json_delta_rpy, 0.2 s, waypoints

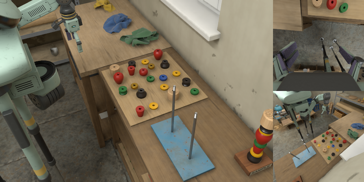R 434 240 266, 0 0 -100, 0 -100 0, 120. Base. Camera 232 -866 953, 30 67 -68, 89 -46 -6

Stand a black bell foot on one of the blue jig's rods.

{"arm": {"position": {"x": -1.1, "y": -1.1, "z": 0.9}, "rotation": {"roll": 0.1, "pitch": -0.1, "yaw": 0.0}}, "base": {"forward": 14.0, "left": 14.0, "turn_left": 0.0}}
